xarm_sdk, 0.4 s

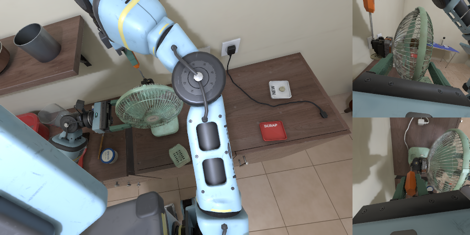R 600 -157 406, 0 -1 -100, -98 -18 0, 25. L 480 -63 281, -13 -99 -7, -99 13 0, 93. Base. Camera 170 -266 786, 42 6 -91, -26 -95 -18
right.set_servo_cartesian([600.2, -157.5, 405.7, -179.8, -0.6, -79.5])
right.set_gripper_position(191)
left.set_servo_cartesian([480.3, -62.6, 281.2, -177.2, -86.1, -100.4])
left.set_gripper_position(715)
base.move(0.0, 0.0, 0.0)

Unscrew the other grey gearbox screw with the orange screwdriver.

right.set_servo_cartesian([600.1, -157.7, 405.3, -179.6, -0.3, -132.8])
right.set_gripper_position(0)
left.set_servo_cartesian([480.5, -63.2, 281.0, -177.0, -86.1, -100.4])
left.set_gripper_position(714)
